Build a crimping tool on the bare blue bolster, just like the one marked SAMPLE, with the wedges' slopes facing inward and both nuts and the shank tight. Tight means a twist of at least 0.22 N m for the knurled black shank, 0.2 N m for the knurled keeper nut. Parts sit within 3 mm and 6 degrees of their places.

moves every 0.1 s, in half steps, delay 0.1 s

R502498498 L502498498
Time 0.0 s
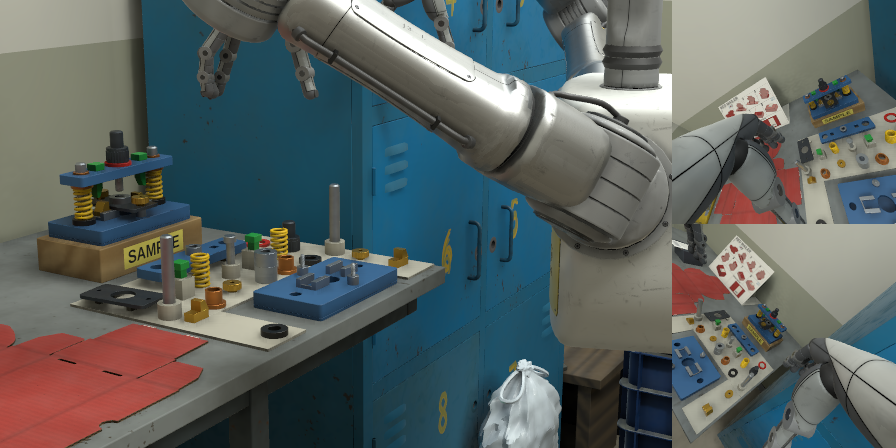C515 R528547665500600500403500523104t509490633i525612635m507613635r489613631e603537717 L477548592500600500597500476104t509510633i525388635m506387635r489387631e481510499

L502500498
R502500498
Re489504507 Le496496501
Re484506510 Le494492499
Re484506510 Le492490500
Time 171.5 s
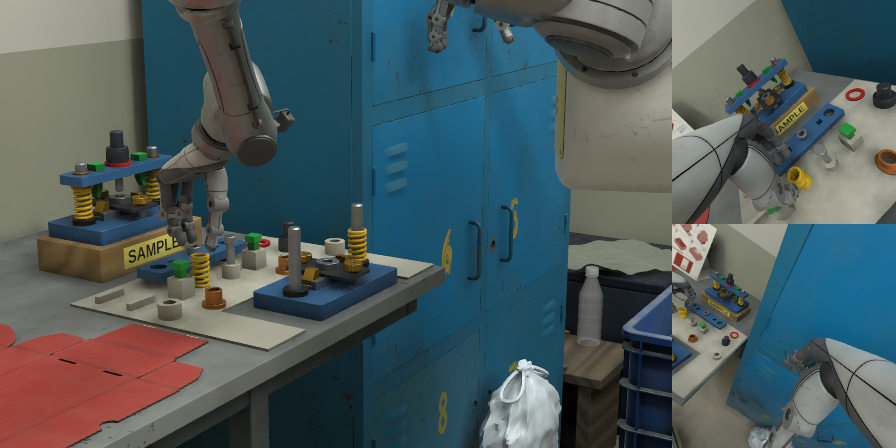C515 R553543692507599486416513552104t509490633i525612635m507613635r489613631e638538711 L452603622501600500572499431037t514476634i526423635m507423635r489457571e469496535

hold
hold
hold
hold
L502512500
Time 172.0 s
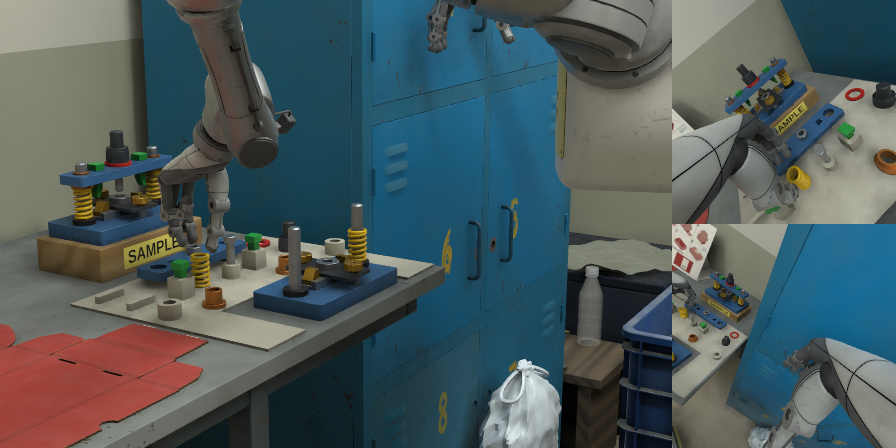C515 R553543692507599486416513552104t509490633i525612635m507613635r489613631e638538711 L452603622500600500572500431037t514476634i526423635m507423635r489457571e469497535

L502526500
L502530498
L499524496
L502512498
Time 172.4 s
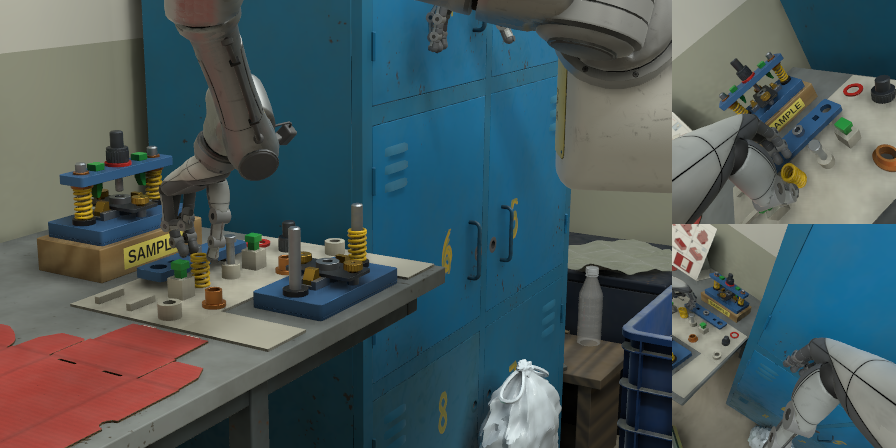C515 R553543692507599486416513552104t509490633i525612635m507613635r489613631e638538711 L452609622500600500572500431037t514476634i526423635m507423635r489457571e468503535

hold
L502498498
Lt500498500i500501500m500501500e502498508
Lt501495500i500504500m500504500
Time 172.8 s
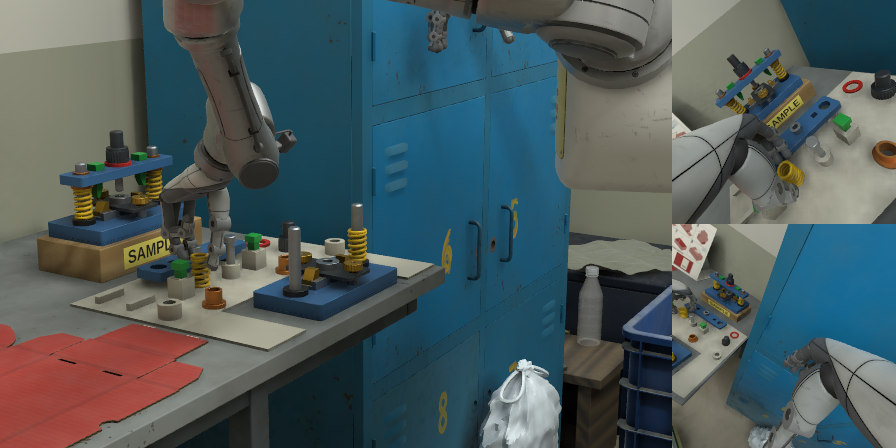C515 R553543692507599486416513552104t509490633i525612635m507613635r489613631e638538711 L452610622500600500572500431037t514476634i526423635m507423635r489457571e468503535

Lt501495500
Lt501495500i500504500m500504500
Lt501496500i500504500m500504500
Lt501496500i500504500m500504500
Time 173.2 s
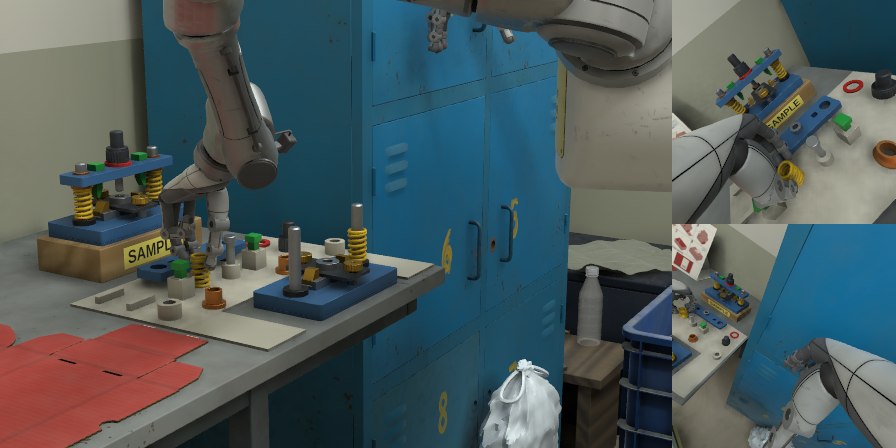C515 R553543692507599486416513552104t509490633i525612635m507613635r489613631e638538711 L452610622500600500572500431027t515471634i526427635m507427635r489457571e468503535

Lt501497500i500504500m500504500
Lt500501500i500504500m500499500
Li500504500m500499500
Lt500496499i500501500m500502500
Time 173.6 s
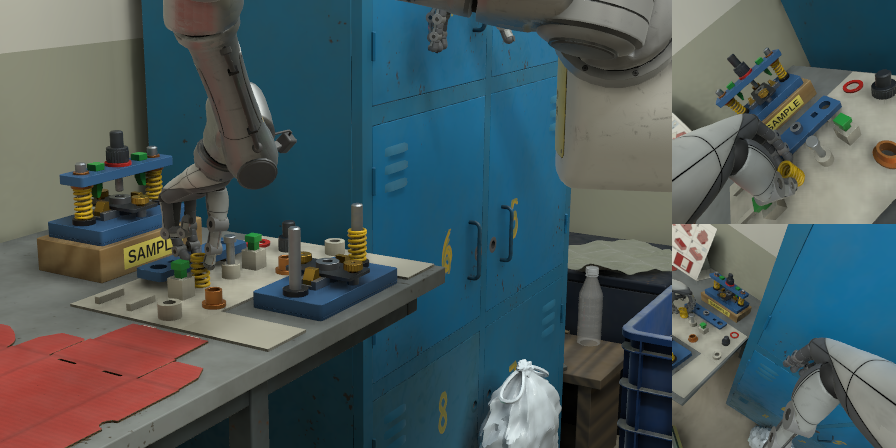C515 R553543692507599486416513552104t509490633i525612635m507613635r489613631e638538711 L452610622500600500572500431022t515469634i526432635m507430635r489457571e468503535

Lt501490498i499501499m500505499r500499498
Lt501491498m500504499r500500497
Lt501493498i499502499r500500497
L502490498t501492498i500504499m499504498r500500497
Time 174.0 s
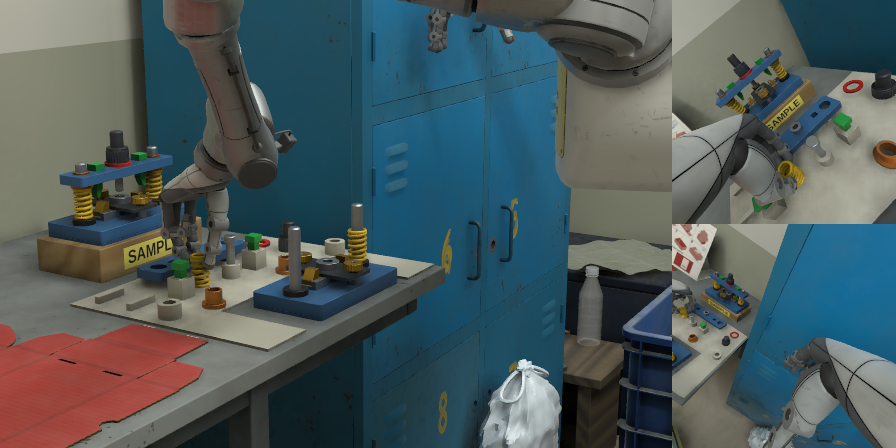C515 R553543692507599486416513552104t509490633i525612635m507613635r489613631e638538711 L452610622500600500572500431020t516467634i525431635m507431635r489456569e468503535

L502480498t501491498m499505498r500500497
L509460494t500491498r500500497
L519446485t500491498i499504499r500499497
L537436471t500490497i499505499m500506498r500499497e510440479
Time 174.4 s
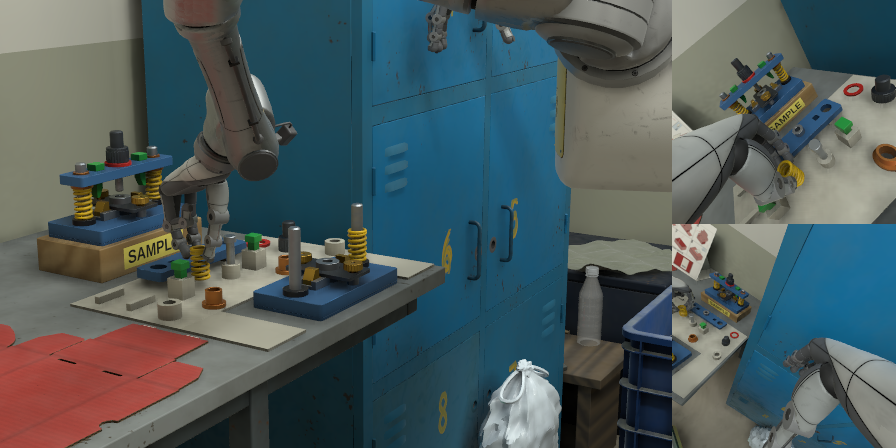C515 R553543692507599486416514552104t509490633i525612635m507613635r489613631e638538711 L453606622500600500572500431019t516467634i526432635m506431635r489457565e468499534

L556436459t501488497r500499497e512436473
L569440450t501487496i499506498m500507497e513440466
L573444449t500487496r500499498e515442468
L573444449t500487496m500508497e517444467
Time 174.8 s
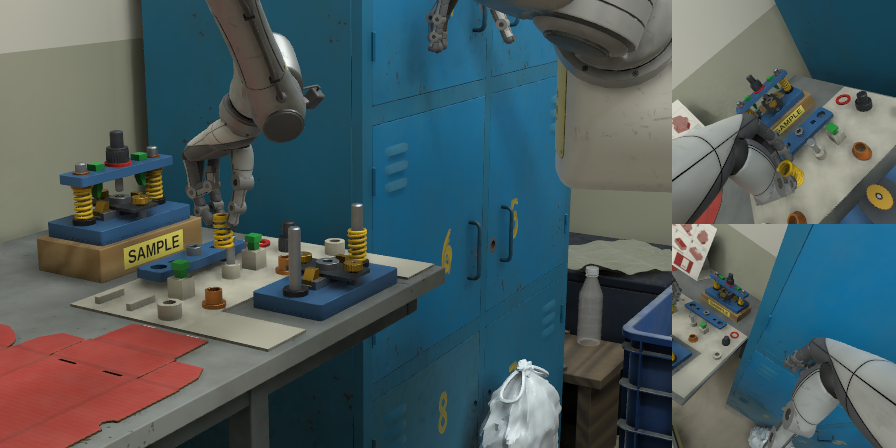C515 R553543692507599486416514552104t509490633i525612635m507613635r489613631e638538711 L465591613500600501573501431019t516466634i526432635m506431635r489455561e471484525

L573444449t500487496r500498499e520446469
L571446449t500487496e520448471
L567456452t500487496e519456475
L549488464t500487497e506486489
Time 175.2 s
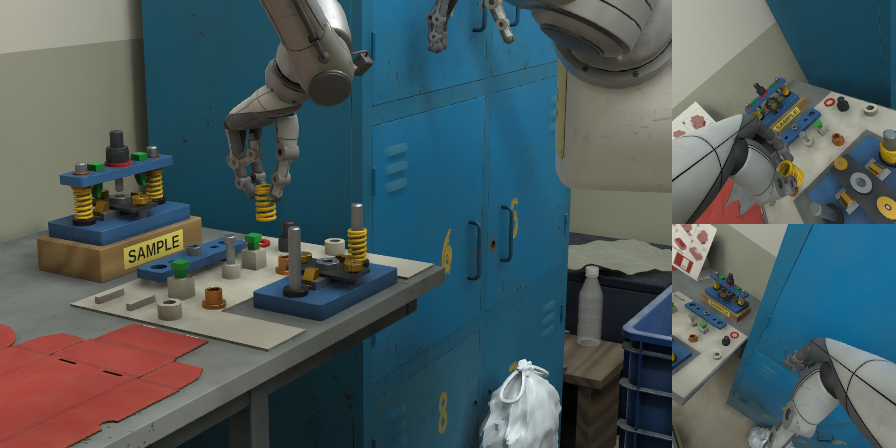C515 R553543692507599486416514552104t509490633i525612635m507613635r489613631e638538711 L480580602500600501573501431019t516466634i526432635m507431635r489453560e475473518

L530516477t500487497e494514501
L512518489t500487496
Lt500486496
L503500497t500486496
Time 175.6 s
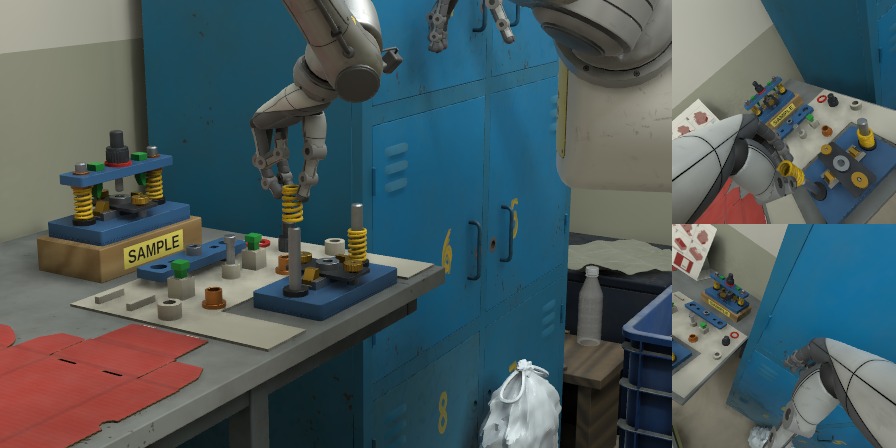C515 R553543692507599486416514552104t509490633i525612635m507613635r489613631e638537711 L485581598500600500572500431019t516466634i526432635m507431635r489453560e474475517

Lt500487496
Lt500487496
Lt500487496
Lt500487496
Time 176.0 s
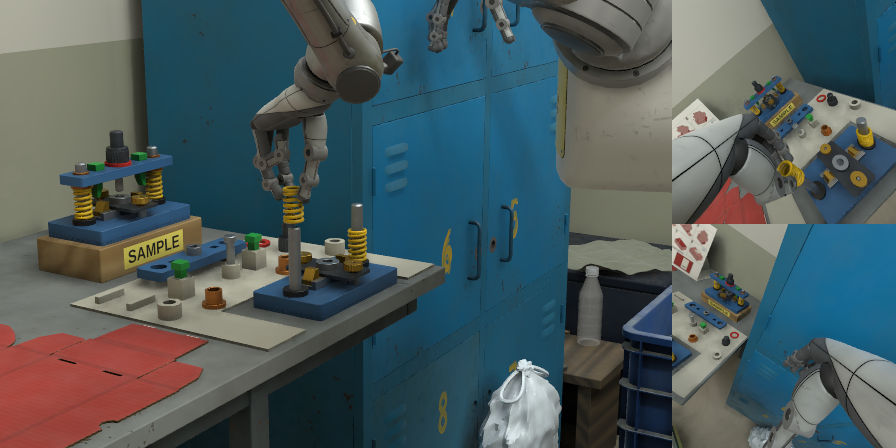C515 R553543692507599486416513552104t509490633i525612635m507613635r489613631e638538711 L486581598500600500572500431019t516466634i526432635m507431635r489453560e474476517

Lt500487496
Lt499487496
Lt499487496
Lt499487496
L502508498t499487496
L502522498500500498500t499487496
L502540498t499487496
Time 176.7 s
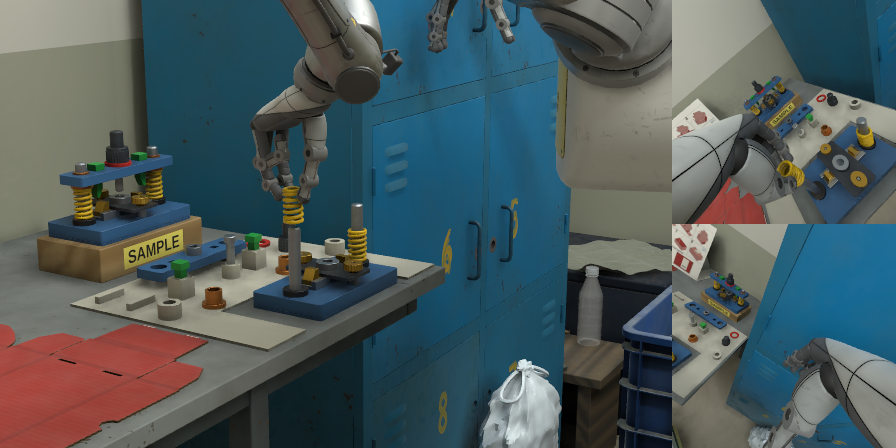C515 R553543692507599486416513552104t509490633i525612635m507613635r489613631e638538711 L486582598500600500572500431019t516466634i526432635m507431635r489453560e473476518

L503552497t499487496e478552511
L503564497t499487496e476564513
L502570498t499487496e479570515
L502560498t499487496e485562514
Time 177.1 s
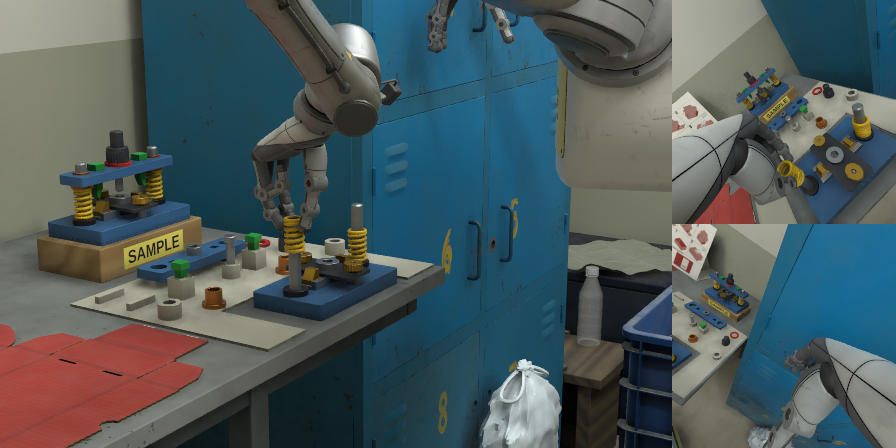C515 R553543692507599486416513552104t509490633i525612635m507613635r489613631e638538711 L486595598501600499572499431019t516466634i526432635m507431635r489453560e468491521

L502542498t499487496e490544508
L502520498t499487496e495522505
Lt499487496
Lt499487496
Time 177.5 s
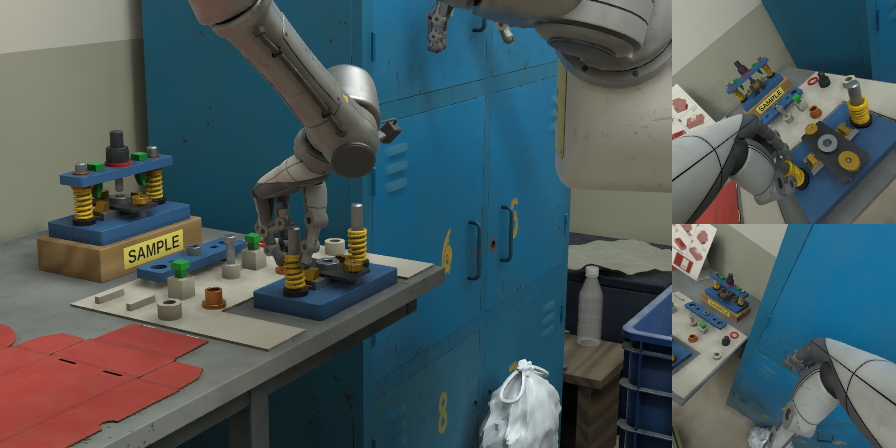C515 R553543692507599486416513552104t509490633i525612635m507613635r489613631e638538711 L486603598501600499572499431019t516466634i526432635m507431635r489453560e467497522

Lt498487496
L502498498t499490497i499504499m500505498
L502500498t500497499i500501499m500502499
Lt500501500i500499500m500499500
L502500498
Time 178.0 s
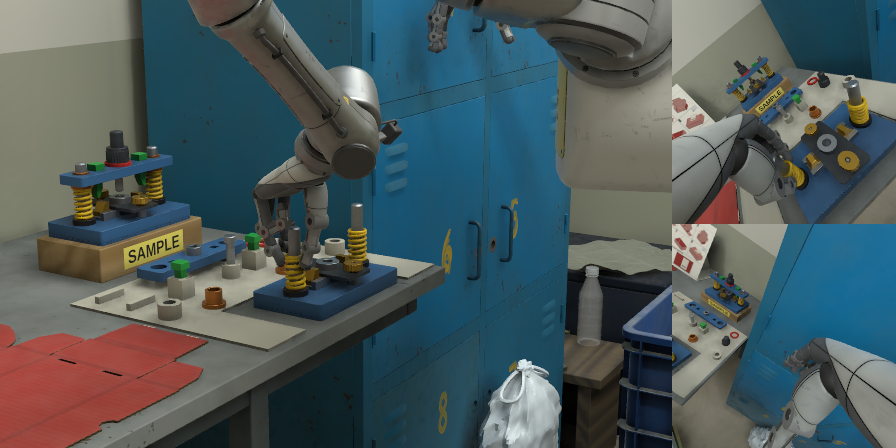C515 R553543692507599486416513552104t509490633i525612635m507613635r489613631e638538711 L486603598501600500572499431021t516468634i526432635m507430635r489453560e467497522

Li500499500m500499500
Lt500501500i500499500m500499500
L502496498t500503500i500497500m500497500
L502482498t499506500i500494500m500495500r500501503
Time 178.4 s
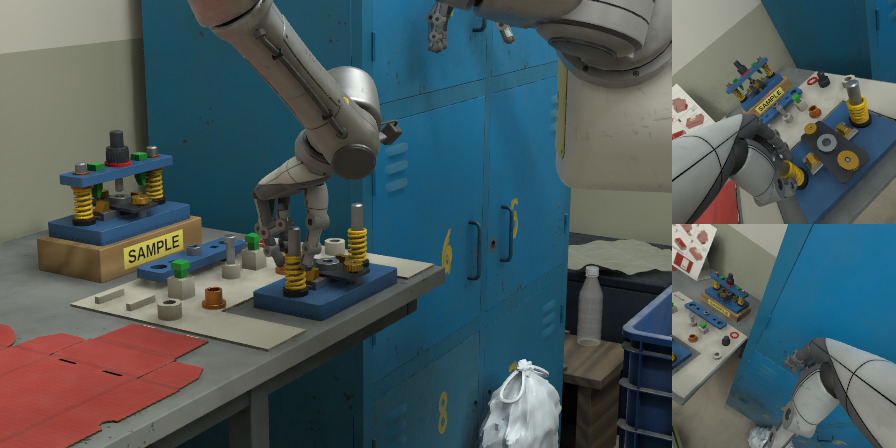C515 R553543692507599486416513552104t509490633i525612635m507613635r489613631e638538711 L486604598501600500572499431023t515469634i526430635m507429635r489453560e467497522

L502462498r500503506
L502438498m500498500r500503507e514438489
L500420498500502500500i500499501r500502507e523418485
L489414498500510500500e529412473
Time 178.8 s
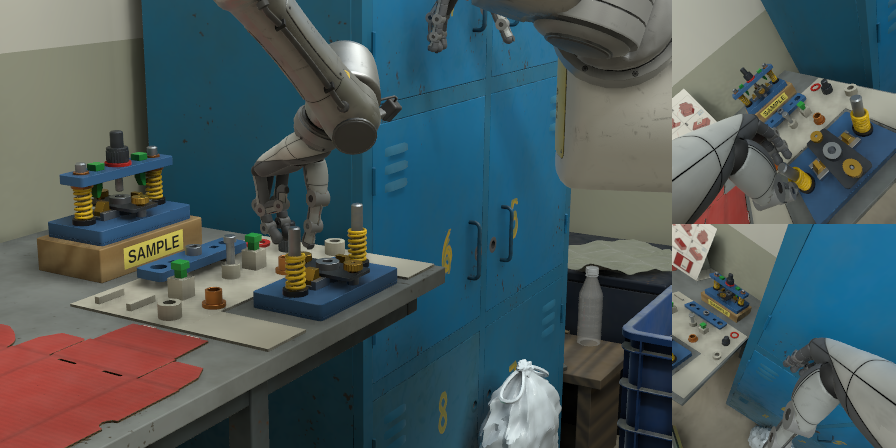C515 R553543692507599486416513552104t509490633i525612635m507613635r489613631e638538711 L486594598501600500572499431034t515474634i526425635m507424635r489456567e468490520

L473426500500518500500t500499500m500501500r500500503e528426461
L451480503500532500500i500501500e507484456
L437540502502544500500r500500501e485540460
L430572499502548500500e475568469
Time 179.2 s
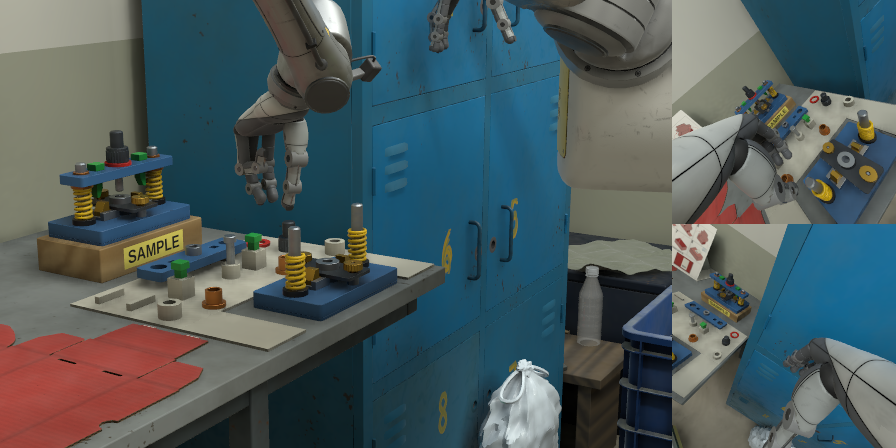C515 R553543692507599486416513552104t509490633i525612635m507613635r489613631e638538711 L479585599501600499558499419032t515474634i526425636m507425635r489457571e473478513

L432580499502546502500
L439578501502544502500
L445572500502540502500
L459560499502530502500
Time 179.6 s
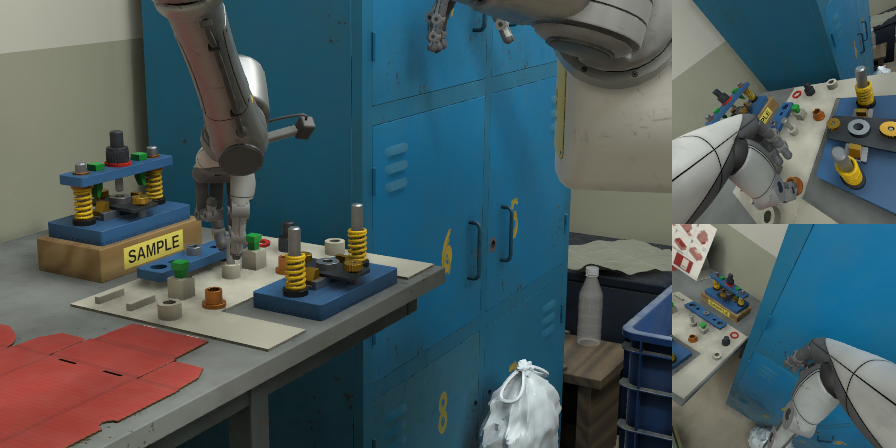C515 R553543692507599486416513552104t509490633i525612635m507613635r489613631e638538711 L463603600500600500524500403032t515473634i526425636m507425635r489457571e467496508

L473544498500520500500
L487524499
hold
L503500497
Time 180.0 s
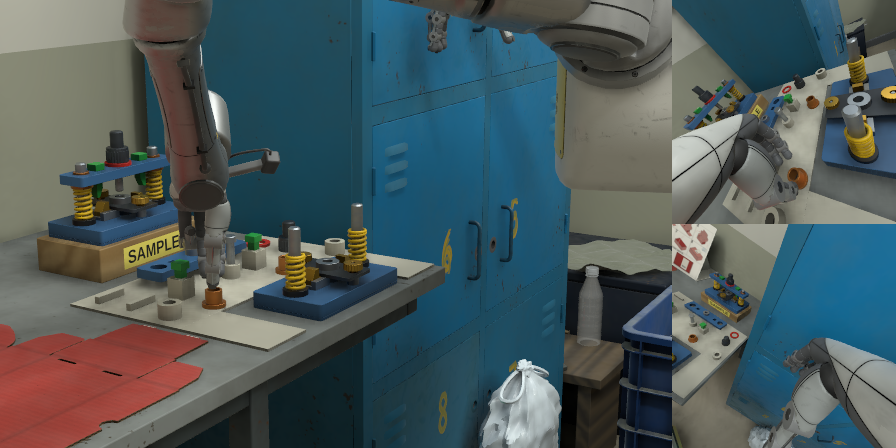C515 R553543692507599486416513552104t509490633i525612635m507613635r489613631e638538711 L459609600501600499515499401032t515473634i526425636m507425635r489457571e466501509

hold
hold
hold
hold
L502512498
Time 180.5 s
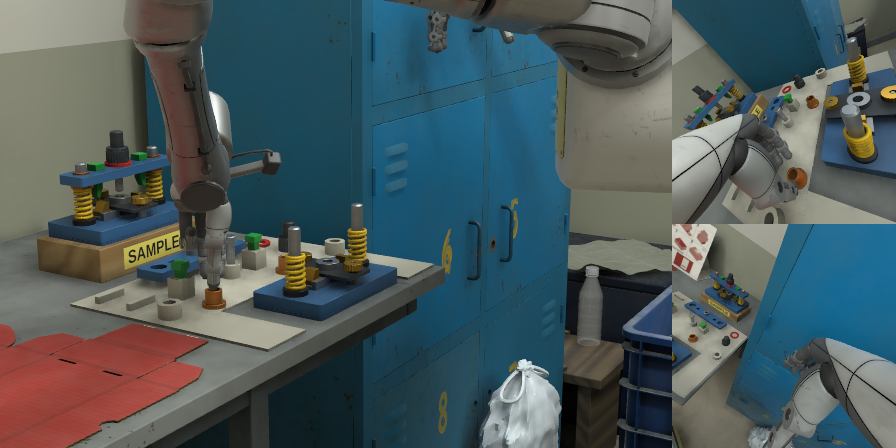C515 R553543692507599486416513552104t509490633i525612635m507613635r489613631e638538711 L459609600500600500516500401032t515473634i526425636m507425635r489457571e465502509

L502524498
L500526498
L500522498
L502512498
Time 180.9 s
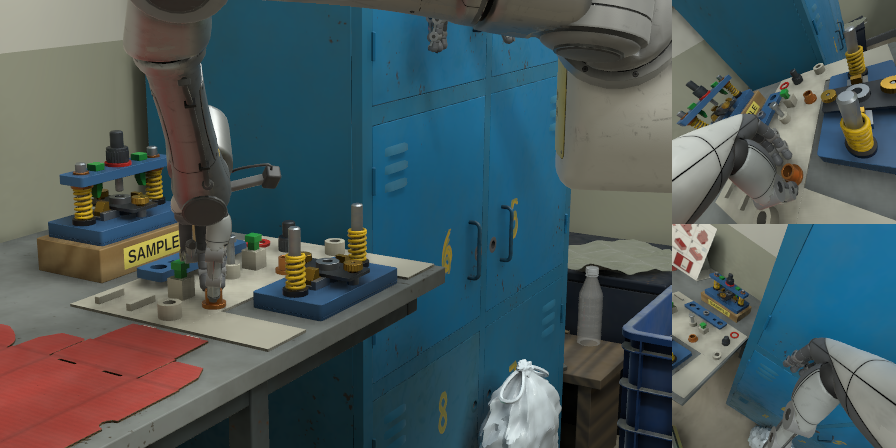C515 R553543692507599486416513552104t509490633i525612635m507613635r489613631e638538711 L459615600500600499516499401032t515473634i526425636m507425635r489457571e465507509

hold
hold
Lt500499500i500503500m500501500
Lt501495500i500506500m500505500
Li500506500
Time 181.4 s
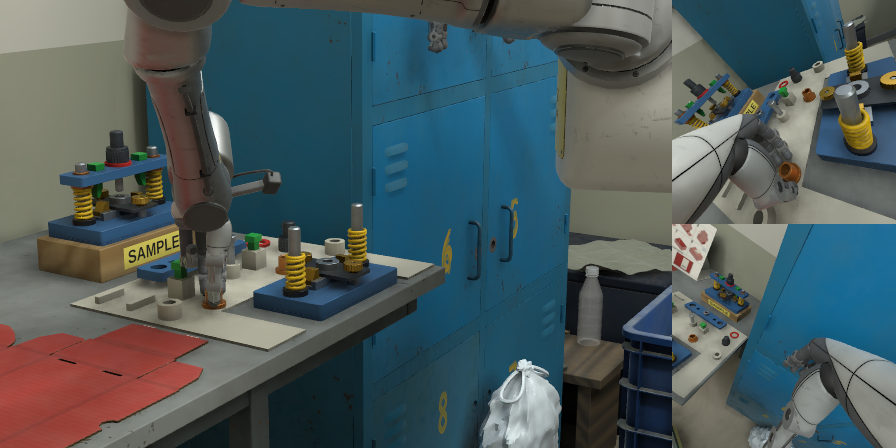C515 R553543692507599486416513552104t509490633i525612635m507613635r489613631e638538711 L459615600500600500516500401030t515473634i526427636m507426635r489457571e465508509

Lt501496500i500506500m500505500
Lt501496500i500506500m500505500
Li500506499m500505500
Lt501496500m500505500
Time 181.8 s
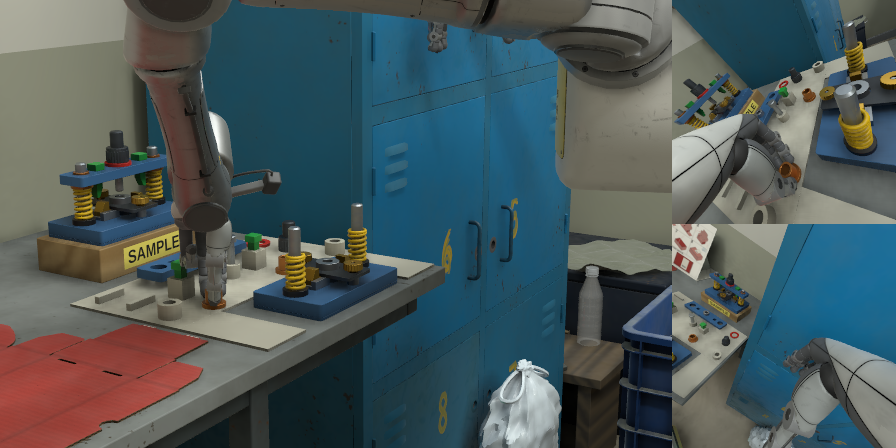C515 R553543692507599486416513552104t509490633i525612635m507613635r489613631e638538711 L459615600500600500516500401018t516467634i526434636m507433635r489457571e465508509

Lt500501500i499501500m500505500
Lt500496499i499503499m500501499
Lt501490497i499505498m500502498r500500498
Lt501488497i499506498m500502498r500500497
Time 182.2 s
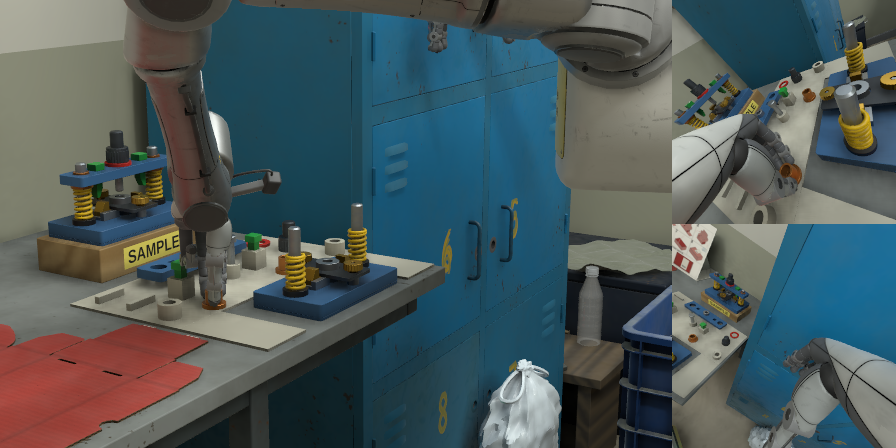C515 R553543692507599486416513552104t509490633i525612635m507613635r489613631e638538711 L459615600500600500516500401016t515468634i526436635m507435635r489457571e465508509

L502490498t501489497m500503498r500500497
L502478498t501490497m500504498r500500497
L502454498t501490497r500500497
L503432497t501490497r500500497
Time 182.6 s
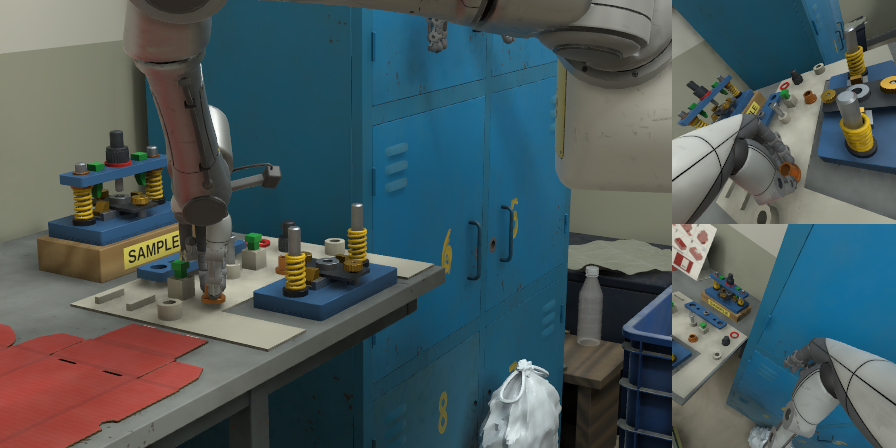C515 R553543692507599486416513552104t509490633i525612635m507613635r489613631e638538711 L459610600500600500516500401015t516466634i526436636m507435635r489457567e465503508

L514412497t501489497i499507498m500505498r500500497
L528406496500496500500t501488497r500499497
L552412495500492500500t501487496i498508497r500499497
L577426495500490500500t501486496m499506498e525426501
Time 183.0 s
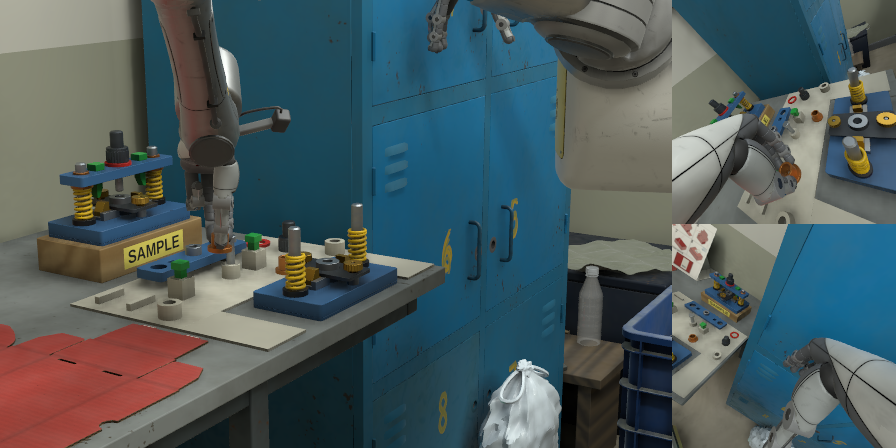C515 R553543692507599486416514552104t509490633i525612635m507613635r489613631e638538711 L463594600500600500518500402015t516466634i526436636m507435635r489456563e468490507

L593442494500488500500t501487496r500499498e522440505
L596460491500488500500t501487496e517458511
L572494492500490500500t501486496i499508498r500498499e503494512
L544520494t501486496
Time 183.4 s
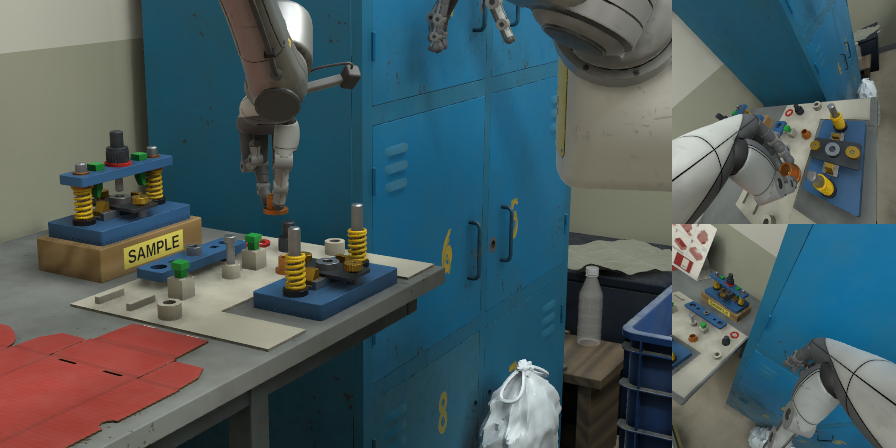C515 R553543692507599486416513552104t509490633i525612635m507613635r489613631e638538711 L483584598499600501527501404014t516466634i526436635m506435635r489454561e473477508

L520520498500498498500t500487496
Lt500487496
L503500497t500487496
Lt500487496
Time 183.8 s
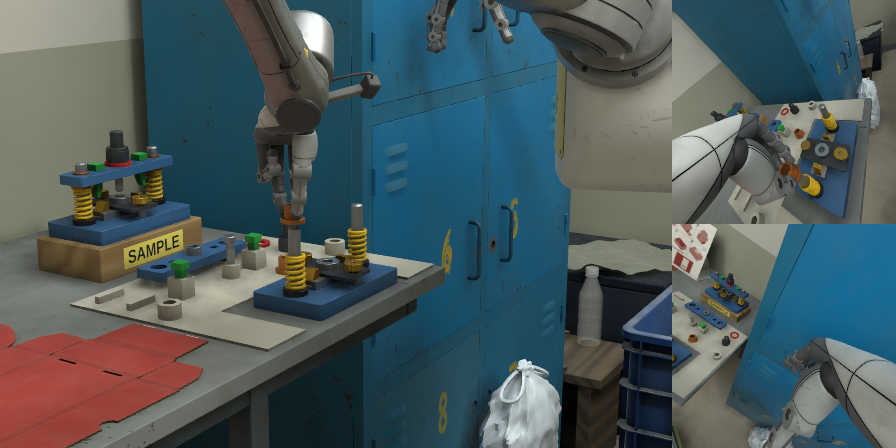C515 R553543692507599486416513552104t509490633i525612635m507613635r489613631e638538711 L486587598500600500528500404014t516466634i526436636m506435635r489453560e472480508

L502498498t500487496
Lt500487496
Lt500487496
Lt500487496
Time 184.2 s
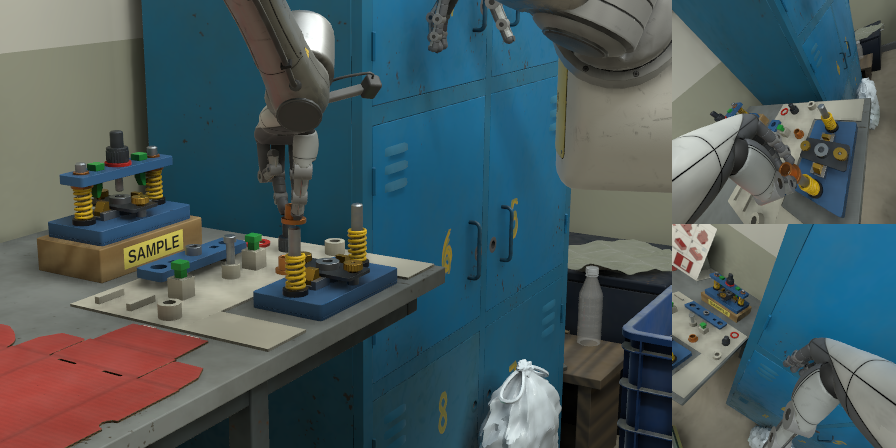C515 R553543692507599486416513552104t509490633i525612635m507613635r489613631e638538711 L486587598500600500528500404014t516466634i526436636m506435635r489453560e472480508

Lt500487496
Lt500487496
L502500498t500487496
L500508498503500495500t500487496
L500516498504500491500t500487496
L499526496505500493500t500487496
L502534498t499487496
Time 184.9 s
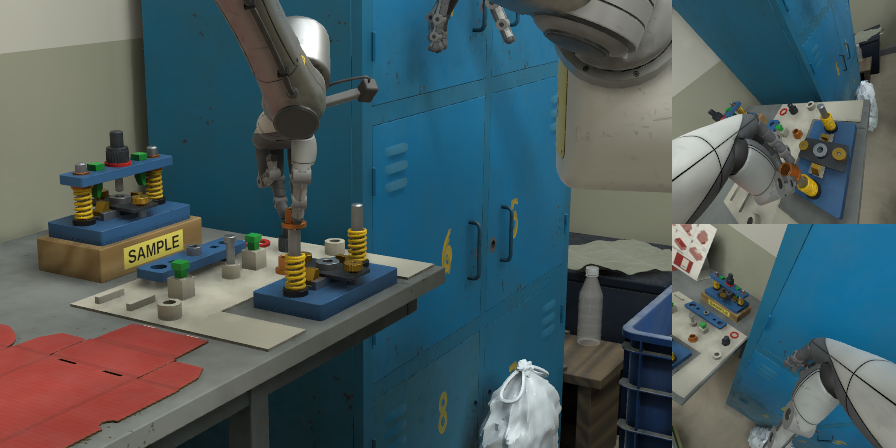C515 R553543692507599486416513552104t509490633i525612635m507613635r489613631e638538711 L486588598504600502528501404014t516466634i526436636m506435635r489453560e470483507

L503536497t499487496
L502534498t499487496
L502520498t499487496
Lt499487496
